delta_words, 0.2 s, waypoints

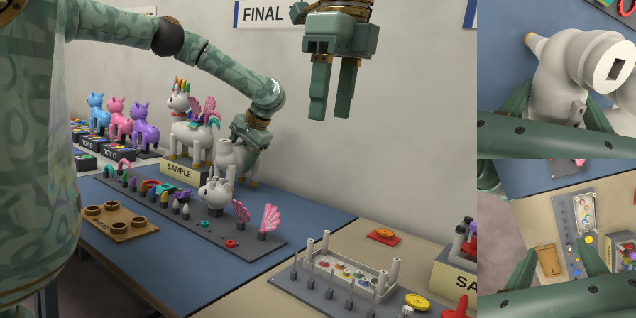R 133 53 508, 0 100 -1, 67 0 74, 60. L 18 263 990, -31 91 26, -71 -41 57, 68. Base. Camera 355, 2 25 97, 100 -8 0

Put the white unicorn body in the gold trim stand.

R left 1 up 1 near 1 tipaway 0 L up 47 near 1 tipaway 0 close 10 B500500500
